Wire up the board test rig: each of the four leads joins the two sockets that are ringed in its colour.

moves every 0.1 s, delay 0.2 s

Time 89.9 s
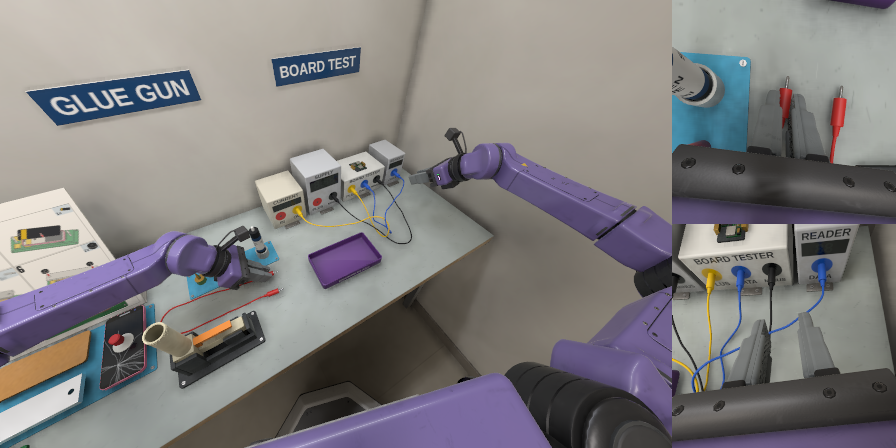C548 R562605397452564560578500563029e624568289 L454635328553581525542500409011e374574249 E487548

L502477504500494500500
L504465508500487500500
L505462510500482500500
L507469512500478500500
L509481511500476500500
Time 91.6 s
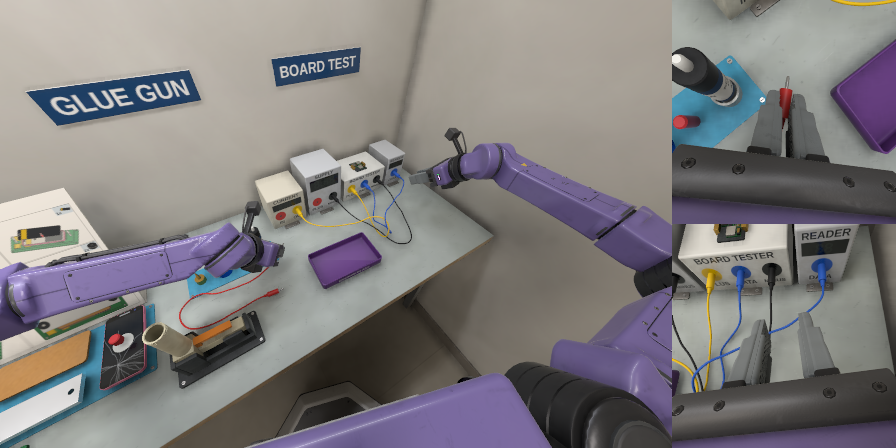C547 R562605397452564560578499563029e624568289 L463621339513581557597500477011e385563267 E487548

L508499507500475500500e528494526
L508499507500475500500e529495525
L508499508501475500500
L507499512501475500500
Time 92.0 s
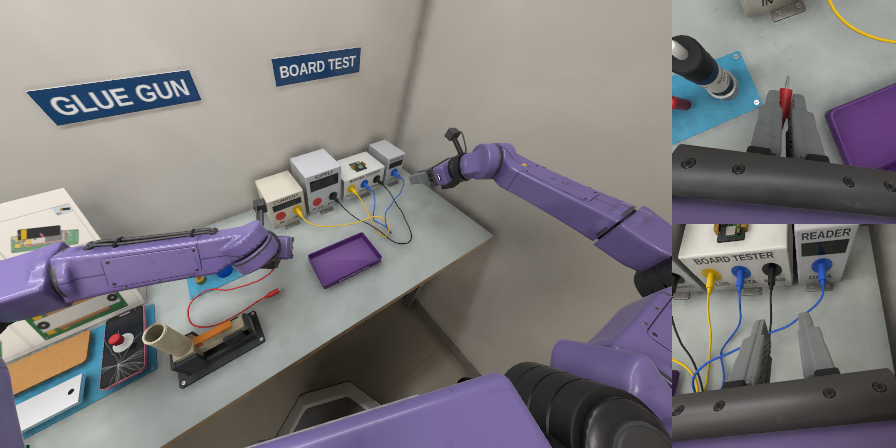C547 R562605397452564560578499563029e624568289 L466621341497581558600500504011e393561275 E487548

L505498526500476500500
L501498540500477500500
L496502548500480500500
L491506547500484500500
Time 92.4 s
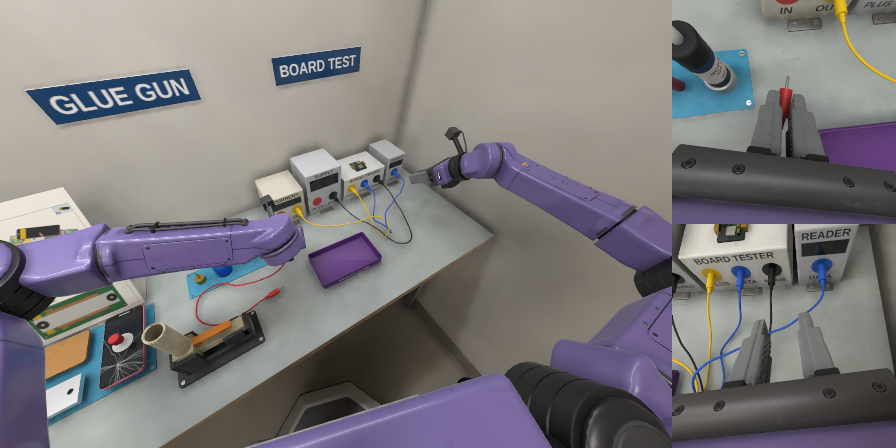C547 R562604397452564560578499563029e624568289 L468620347482581556595500531011e404559283 E487548

L488509538500488500500
L488510529501491500500
L491508517
hold
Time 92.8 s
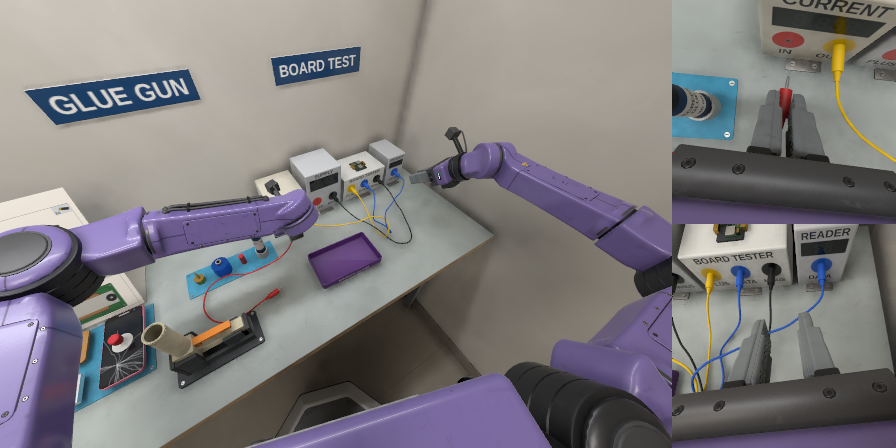C548 R562604397452564560578499563029e624568288 L465622361472581551588500548011e412562288 E487548

hold
L499500501
hold
hold
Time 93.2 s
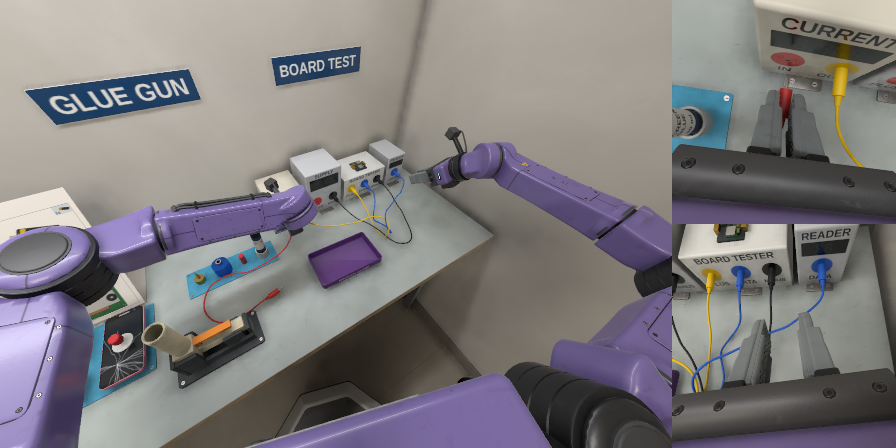C547 R562604397452564560578500563029e624568289 L463624364470581551586500551011e412563288 E487548

L497500503
L494499506500499500500
L492499509
L492500510
L493500510
